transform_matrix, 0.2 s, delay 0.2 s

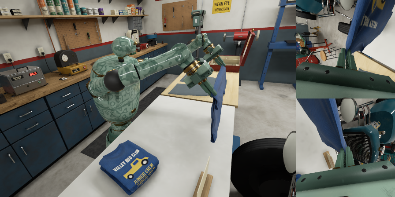R 740 -194 348, 67 0 -74, 74 0 67, 4. L 743 240 351, 67 -1 -74, -74 0 -67, 5. Base. Camera 790 -806 631, -46 77 -45, 88 47 -8
right matrix: 0.005 0.743 0.669 0.740 1.000 -0.003 -0.005 -0.194 -0.001 0.669 -0.743 0.348; gripper: 0.004
left matrix: -0.008 -0.738 0.675 0.743 -1.000 0.002 -0.009 0.240 0.006 -0.675 -0.738 0.351; gripper: 0.005
base: 0.000 0.000 0.000

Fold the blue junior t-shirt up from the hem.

right matrix: 0.006 0.766 0.642 0.719 1.000 -0.004 -0.004 -0.195 -0.001 0.642 -0.766 0.319; gripper: 0.000
left matrix: -0.007 -0.763 0.647 0.722 -1.000 0.001 -0.010 0.240 0.006 -0.647 -0.763 0.321; gripper: 0.006
